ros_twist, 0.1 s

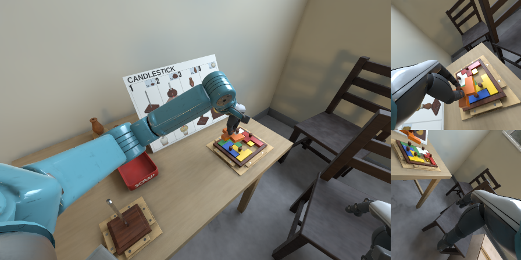R 439 -201 121, 0 0 -100, 100 5 0, 96, tips 15 -12 123, 21 106 124, 4 106 125. L 623 143 119, -1 0 -100, -99 15 1, 2, tips 15 -33 124, 16 -57 125, 7 -45 63. Base. Head 30 42. Camera 180 41 515, 64 37 -67, 50 -87 0

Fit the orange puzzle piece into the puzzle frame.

right_twist: {linear: {x: 0.000, y: 0.000, z: 0.000}, angular: {x: 0.00, y: 0.00, z: 0.00}}
right_gripper: {position: 0.096}
right_thumb: {thumb_x: 0.000, thumb_y: 0.000, thumb_z: 0.000}
right_index: {index_x: 0.000, index_y: 0.000, index_z: 0.000}
right_middle: {middle_x: 0.000, middle_y: 0.000, middle_z: 0.000}
left_twist: {linear: {x: 0.131, y: -0.159, z: -0.085}, angular: {x: 0.02, y: 0.02, z: 0.38}}
left_gripper: {position: 0.000}
left_thumb: {thumb_x: 0.000, thumb_y: 0.000, thumb_z: 0.000}
left_index: {index_x: 0.000, index_y: 0.000, index_z: 0.000}
left_middle: {middle_x: 0.000, middle_y: 0.000, middle_z: 0.000}
cmd_vel: {linear: {x: 0.000, y: 0.000}, angular: {z: 0.00}}
head: {pan: 0.00, tilt: 0.00}
